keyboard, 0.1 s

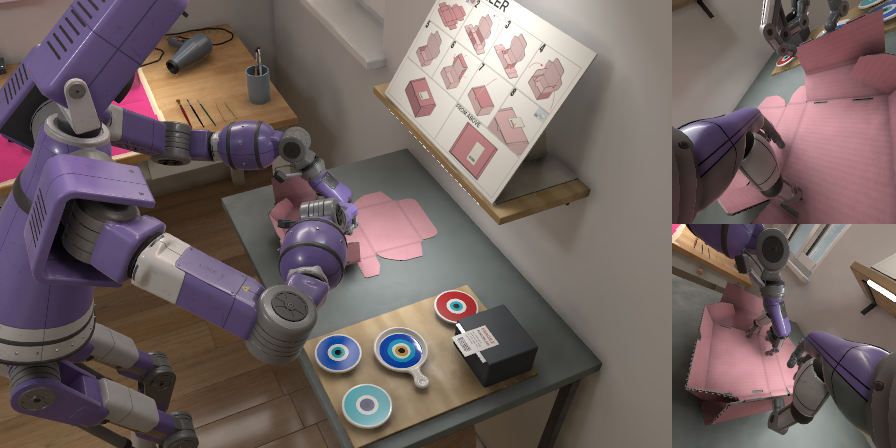R 5 989 1059, 11 99 12, 27 -15 95, 32, tips 17 15 110, 16 81 111, 6 44 74, -10 40 66. L -9 1074 1210, 1 100 0, -90 1 43, 42, tips 14 -4 124, 15 -78 125, 6 -43 74, -10 -40 65. Base. Camera 1891, 0 66 75, 100 0 0

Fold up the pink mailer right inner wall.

R> a3 r1 w11 i2 e3 x2 thumb 0 1 0 index 0 0 3
